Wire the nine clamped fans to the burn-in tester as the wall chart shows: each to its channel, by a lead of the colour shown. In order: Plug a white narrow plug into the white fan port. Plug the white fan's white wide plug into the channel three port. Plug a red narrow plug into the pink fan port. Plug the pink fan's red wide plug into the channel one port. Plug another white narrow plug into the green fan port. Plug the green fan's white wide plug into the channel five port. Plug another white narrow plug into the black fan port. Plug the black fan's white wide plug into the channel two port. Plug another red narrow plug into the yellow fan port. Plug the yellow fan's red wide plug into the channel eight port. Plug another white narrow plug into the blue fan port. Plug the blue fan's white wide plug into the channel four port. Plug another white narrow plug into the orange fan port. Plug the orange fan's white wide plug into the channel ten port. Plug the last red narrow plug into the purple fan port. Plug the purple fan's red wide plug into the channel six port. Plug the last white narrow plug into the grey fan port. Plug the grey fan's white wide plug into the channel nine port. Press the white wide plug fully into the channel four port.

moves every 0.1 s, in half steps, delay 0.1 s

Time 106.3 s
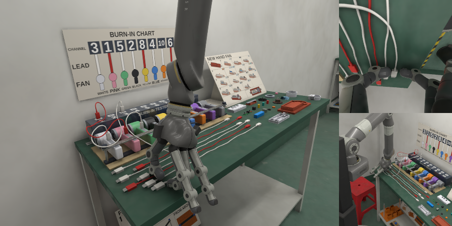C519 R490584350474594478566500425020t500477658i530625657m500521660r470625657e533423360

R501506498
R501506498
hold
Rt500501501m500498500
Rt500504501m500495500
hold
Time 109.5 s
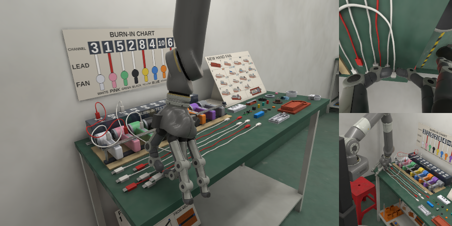C519 R490577351474594479567502426008t500479658i530608669m500511661r470609669e534417356

R485434530519486508500i500492504r500492505
R483422535522484508500r500492504
R483418535525484508500t500507497i500496502m500489494r500494503e537436471
R483418535526484509500t500508496i500495502m500488493r500495502e540440474
R482420540526482509500t500509495m500486492e537446469
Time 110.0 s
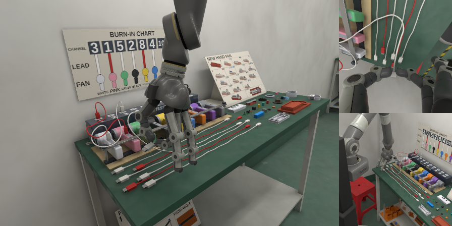C519 R486557360468595494575521438008t500479659i530599674m500511661r470597675e542402350

R484426541525482508500t500510495m500485491r500498501
R481432544526484506500t500511494m500484490
R484442550527484505500
R484448552527484502500
R486456559528486500500
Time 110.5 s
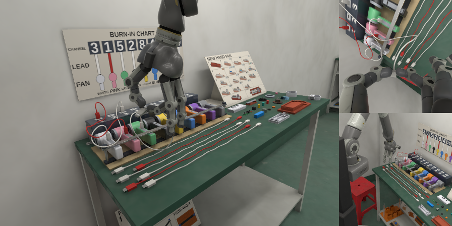C519 R481538373462592512582539459008t500480659i530595676m500511661r470595676e551390343

R487464562530486499500
R489472569531484497500
R489480572531486497500
R489488575532486496500
R489490578532486496500
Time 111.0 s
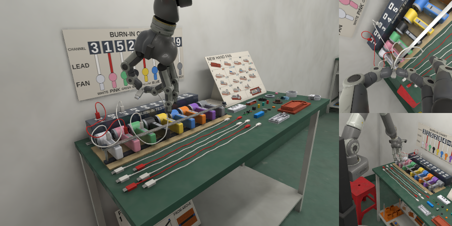C519 R478530392461586532587546484008t500480659i530595676m500511661r470595676e552388340

R489492578532486496500
R491492579532486496500
R491492579534486494500
R491492579534486494500
R491494576532486496500
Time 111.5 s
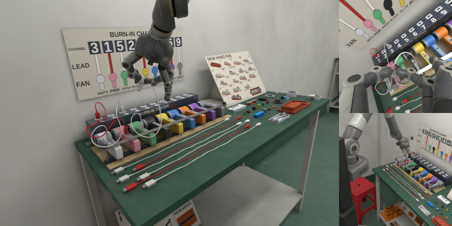C519 R475527415459576551590541511008t500480659i530595676m500511661r470595676e550393348

R492496577532486496500
R492502574532486496500
R490508570532486493500
R488514566532486493500
R490522562532486493500
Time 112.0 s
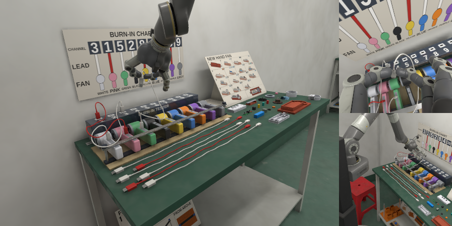C519 R472527436455560566589529535008t500480659i530595676m500511661r470595676e547402357

R491532558531486492500
R489538553529484490500
R487544549530484489500e468572525
R487548547530484489500e466578521
R486548541529486490500
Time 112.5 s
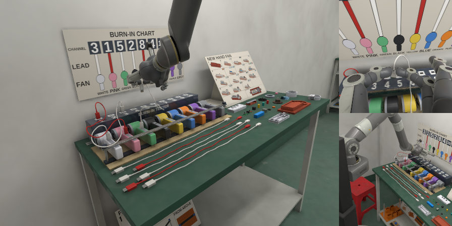C519 R468537451449544574584507553008t500480659i530595676m500511661r470595676e540418365

R490546536525488492500
R492542528518490494500
R496536517511494496500
R499530507
R500526503503500500500t500509495i500499501m500487493r500499501
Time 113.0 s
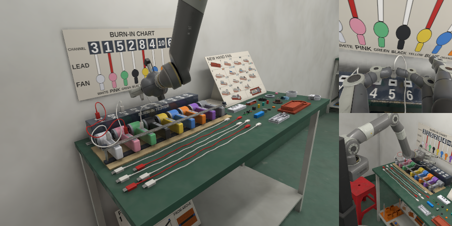C519 R466548459445535576579492561008t500480659i530595676m500511661r470595676e535436370

R500520500t500506497m500492496
R500512500500500500500
R501504498
R501502498
hold
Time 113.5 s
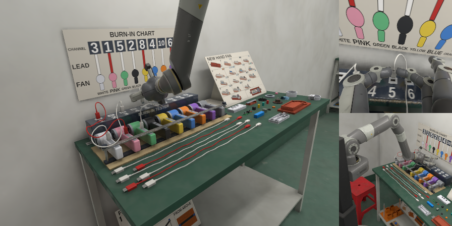C519 R466551460445534576579491561008t500480659i530594677m500511662r470594677e534441371

hold
R500502500
R500506500
R503510500
R503512500
R500512500
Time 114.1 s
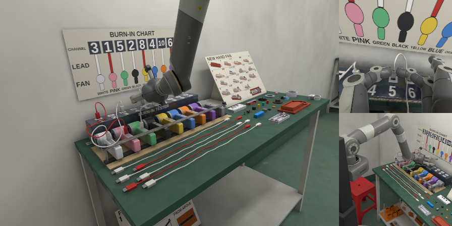C519 R466553460445534576579491561008t500480659i530594677m500511662r470594677e534442371

R499510502
R500508500
hold
Rt500507496i500501499m500490494r500501499
Rt500508496m500489494
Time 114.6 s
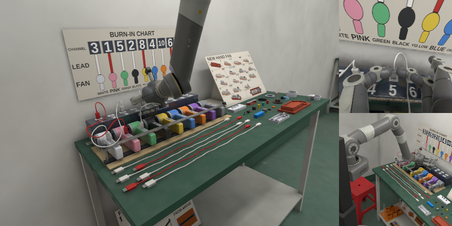C519 R466555460445534576579491561008t500480659i530594676m500511662r470594677e534444372

Rt500509495m500487493
Rm500486492
Rt500512493m500482489
R500504500495500496500t500513492m500480487
R502504501492500494500t500514492m500479487
R502504501485502490500t500513493i500499501m500481489r500499500
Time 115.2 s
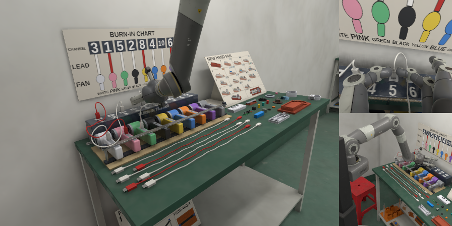C519 R466555460445536576579491561007t500480659i530595676m500511662r470595676e534443372

R502502501480504486500t500511494m500483490
R502502501479502482500m500484491r500499501
R499502502476502479500t500507496m500488494
R500502503474502481500
R500502503474502481500t500509495m500487492
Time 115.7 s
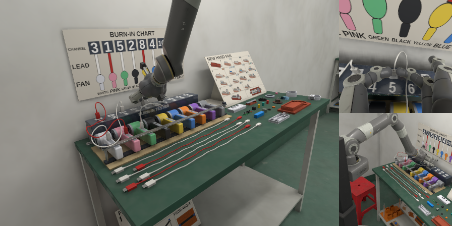C519 R466555460454558567579491561007t500480659i530594677m500511662r470594677e534436369

R500502503476504479500t500508496m500488493
R499502502476504479500t500509495m500486492r500501499
R497504503477502483500t500510495m500484491
R500506503482502487500t500511494m500483489
R502514501489502491500t500510495m500484491
